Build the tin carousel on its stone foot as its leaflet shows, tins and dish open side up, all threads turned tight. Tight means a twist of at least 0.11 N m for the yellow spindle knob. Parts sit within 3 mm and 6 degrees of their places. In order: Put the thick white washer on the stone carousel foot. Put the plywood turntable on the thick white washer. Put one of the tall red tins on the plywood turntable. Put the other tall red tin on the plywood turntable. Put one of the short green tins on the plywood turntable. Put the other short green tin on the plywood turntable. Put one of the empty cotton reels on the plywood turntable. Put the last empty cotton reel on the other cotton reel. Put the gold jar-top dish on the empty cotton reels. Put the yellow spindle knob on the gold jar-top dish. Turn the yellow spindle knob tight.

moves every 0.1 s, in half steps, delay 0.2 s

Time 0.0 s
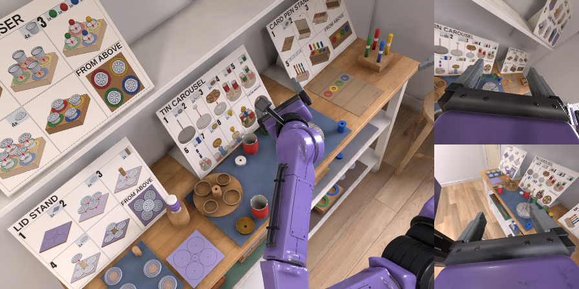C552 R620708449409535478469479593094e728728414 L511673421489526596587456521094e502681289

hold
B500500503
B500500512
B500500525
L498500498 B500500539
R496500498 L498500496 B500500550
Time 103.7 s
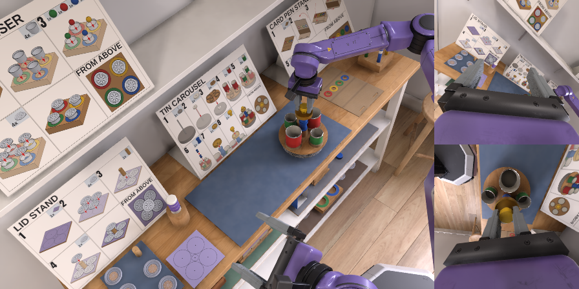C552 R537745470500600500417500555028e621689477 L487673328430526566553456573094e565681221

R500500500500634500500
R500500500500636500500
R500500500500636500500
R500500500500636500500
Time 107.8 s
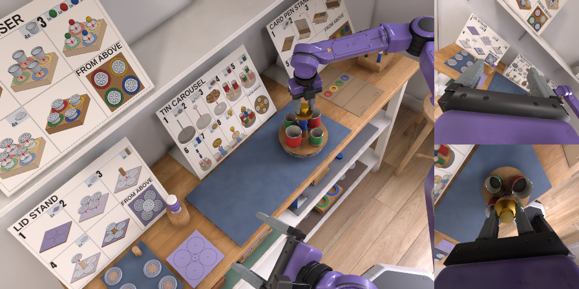C552 R537745470500600500595500533037e621691477 L487673328430526566553456573094e565681221

R500500500500366500500
R500500500500366500500
R500498500500364500500
R502500500500364500500
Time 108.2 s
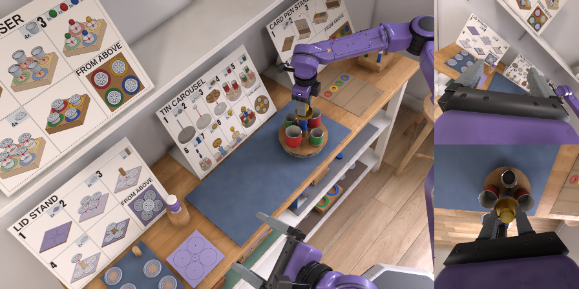C552 R537745470500600500541500591037e621690477 L487673328430526566553456573094e565681221

R500498500500364500500
R500500500500366500500e498502500
R500500500500366500500
R500500500498366500500
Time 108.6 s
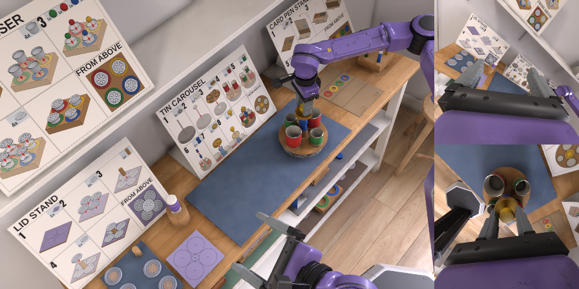C552 R537745470500600500462500592037e621690477 L487673328430526566553456573094e565681221

R500500500500364498500
R500500500500364498500
R500500500500364500500
R500500500498366500500
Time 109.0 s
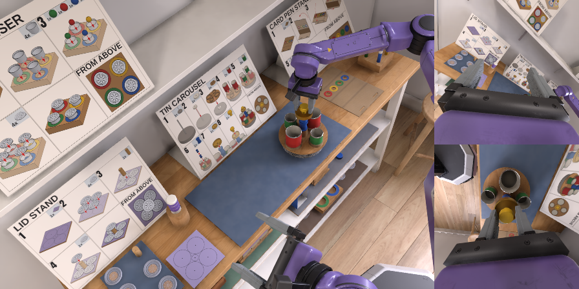C552 R537745470500600500407500536037e621690477 L487673328430526566553456573094e565681221

R502500500500366500500
R500500500500372500500
R500500500500410500500
R500498500500454500500
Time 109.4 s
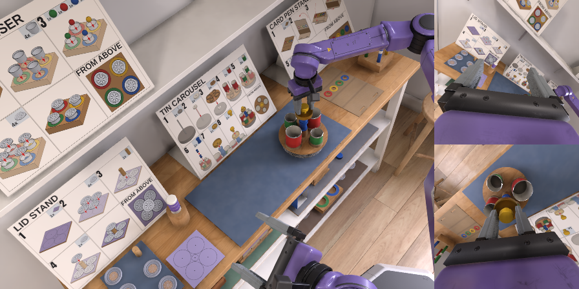C552 R537745470500600500410500457037e621689477 L487673328430526566553456573094e565681221

hold
R500500500500498500482
hold
R500500500
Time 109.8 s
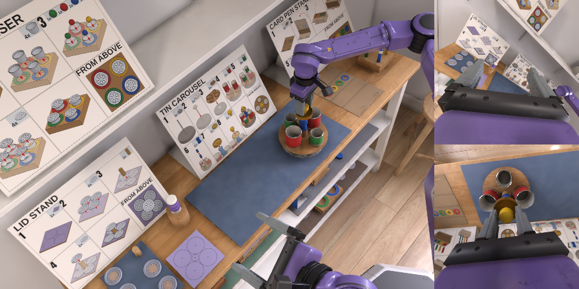C552 R537745470500600500434500425037e621688477 L487673328430526566553456573094e565681221

hold
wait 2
R500500500500544500500
R500500500500590500500
R500500500500624500500
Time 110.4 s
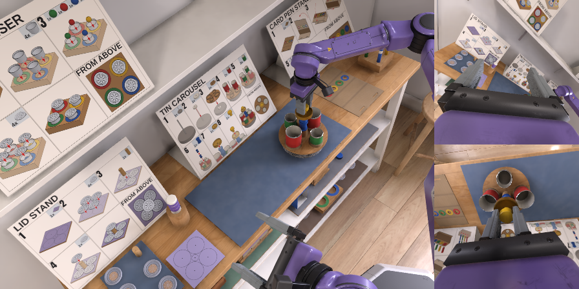C552 R537745470500600500434500425028e621688477 L487673328430526566553456573094e565681221

R500500500500632500500
R500500500500634500500
R500500500500636500500
R500500500500636500500
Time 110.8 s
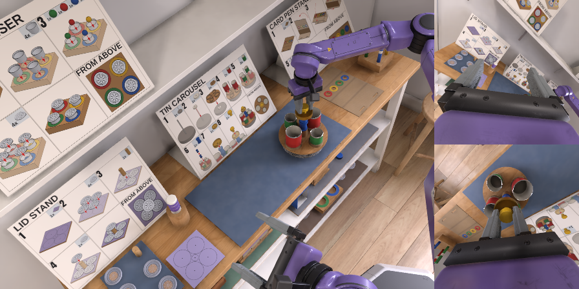C552 R537745470500600500403500477028e621689477 L487673328430526566553456573094e565681221

R500500500500636500500e500512502
R500500500500636500500
R500500500500636500500
R500500500500634500500
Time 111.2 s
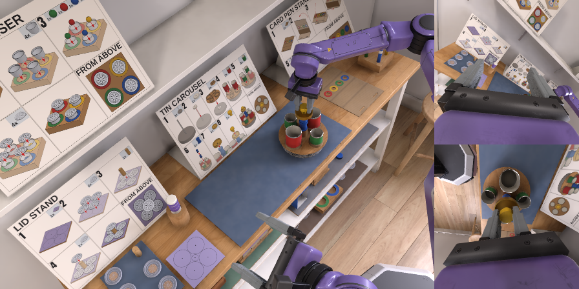C552 R537745470500600500417500555028e621690477 L487673328430526566553456573094e565681221

R500500500500634500500
R500500500500634500500
R500500500500636500500
R500500500500636500500
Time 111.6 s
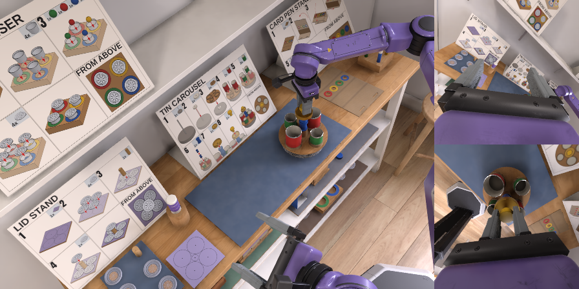C552 R537745470500600500483500598028e621691477 L487673328430526566553456573094e565681221

R500500500500636500500
R500500500500634500500
R500500500500634500500
R500500500500636500500
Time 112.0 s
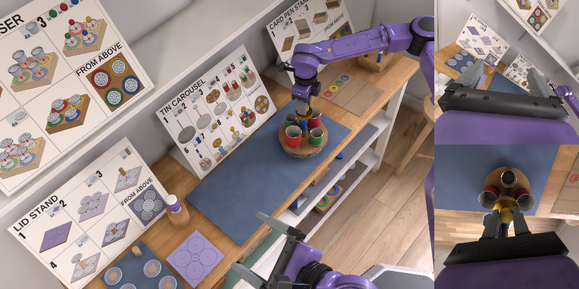C552 R537745470500600500560500580028e621691477 L487673328430526566553456573094e565681221

R500500500500636500500
R500500500500636500500
R500500500500634500500
R500500500500634500500
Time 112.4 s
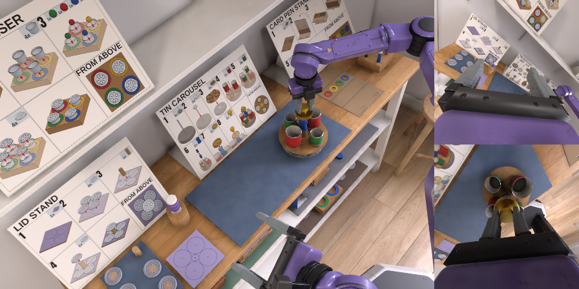C552 R537745470500600500599500511028e621692477 L487673328430526566553456573094e565681221

R500500500500636500500
R500500500500636500500
R500500500500636500500
R500500500500634500500
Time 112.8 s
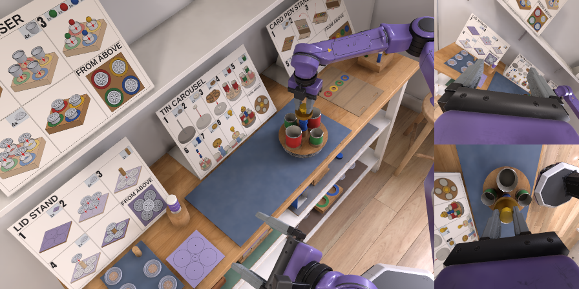C552 R537745470500600500577500436028e621692478 L487673328430526566553456573094e565681221

R500500500500628500500
R500500500500590500500
hold
R500500500500514500500
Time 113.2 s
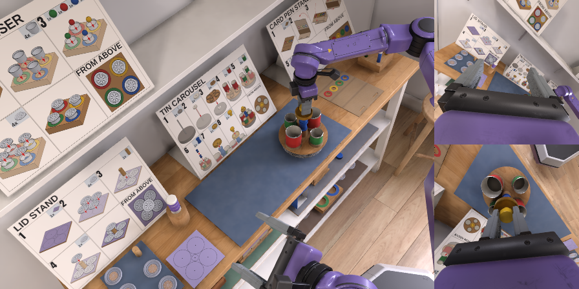C552 R537745470500600500507500400028e621692478 L487673328430526566553456573094e565681221

hold
hold
R500500500500500500510
R500500500500500500509
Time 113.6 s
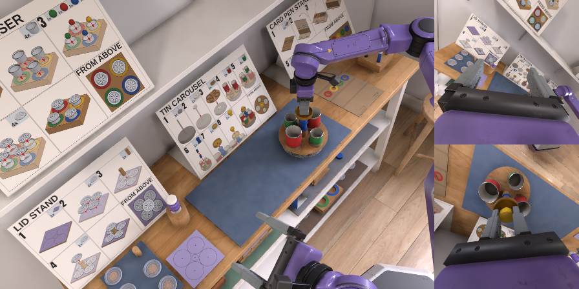C552 R537745470500600500486500401028e621692478 L487673328430526566553456573094e565681221

hold
hold
R500500500500492500500
R500500500500456500500
